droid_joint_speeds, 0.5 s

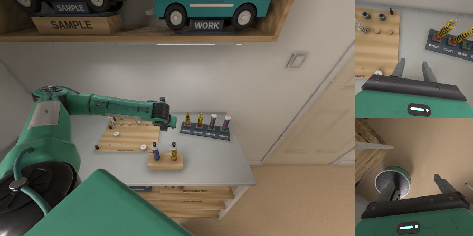R joints 11 78 -16 125 -102 93 -142, 413 -428 145, 0 0 -100, 0 -100 0, 110. L joints 80 68 -96 125 48 -77 -92, 542 352 141, 46 19 -87, 39 -92 0, 47. Torso joints 662. Base. Head 31 41. Camera 126 43 661, 64 38 -66, 51 -86 0

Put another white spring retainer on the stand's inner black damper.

[0.01, -0.01, -0.01, -0.01, 0.00, 0.01, 0.00, 0.00, -0.26, 0.64, -0.13, 0.25, -0.31, 0.41, -0.12, 0.57, 0.000, 0.000, 0.000, 0.000, 0.00, 0.00]
